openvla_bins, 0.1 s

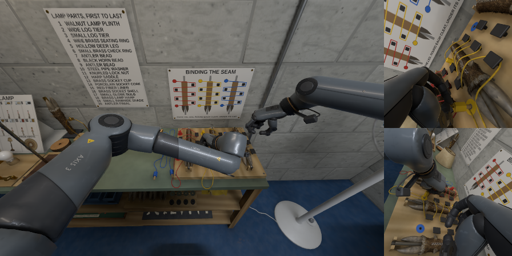R 271 22 535, 0 76 64, -90 -29 34, 4, tips 18 32 107, 25 60 109, 6 44 75, -13 40 67. L 56 111 608, -42 67 61, 10 71 -70, 0, tips 15 -40 107, 24 -50 109, 6 -45 63, -14 -43 56. Base. Head 0 40. Camera 1284, 0 -77 -64

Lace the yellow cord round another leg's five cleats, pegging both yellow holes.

128 128 128 128 128 128 11 128 128 128 128 128 128 128 128 128 128 128 128 128 129 129 128 128 128 0 128 128 128 128 128 128 128 128 128 128 128 128 128 128 128 128 128
